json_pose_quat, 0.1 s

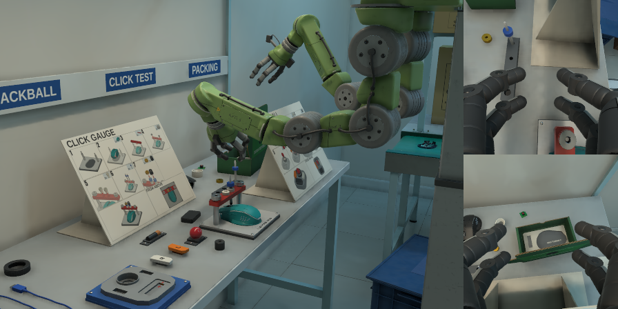R 604 -352 364, 67 -6 -74, -9 -100 0, 74, tips 18 -45 146, 18 45 147, -18 45 147, -18 -45 147. L 535 13 168, -4 -66 -75, -100 0 6, 33, tips 19 25 146, 18 -25 147, -18 -24 146, -18 25 147. Base. Camera -142 1380 562, 43 -86 -25, -89 -45 1
{"right": {"position": [0.604, -0.352, 0.364], "rotation": [0.015, 0.933, -0.040, 0.358], "gripper": 0.074, "thumb": [0.018, -0.045, 0.146], "index": [0.018, 0.045, 0.147], "middle": [-0.018, 0.045, 0.147], "ring": [-0.018, -0.045, 0.147]}, "left": {"position": [0.535, 0.013, 0.168], "rotation": [0.266, 0.669, -0.655, 0.230], "gripper": 0.033, "thumb": [0.019, 0.025, 0.146], "index": [0.018, -0.025, 0.147], "middle": [-0.018, -0.024, 0.146], "ring": [-0.018, 0.025, 0.147]}, "base": [0.000, 0.000, 0.000]}

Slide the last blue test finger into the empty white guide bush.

{"right": {"position": [0.603, -0.352, 0.365], "gripper": 0.075}, "left": {"position": [0.557, -0.037, 0.163], "rotation": [0.264, 0.670, -0.653, 0.234], "ring": [-0.018, 0.024, 0.147]}}
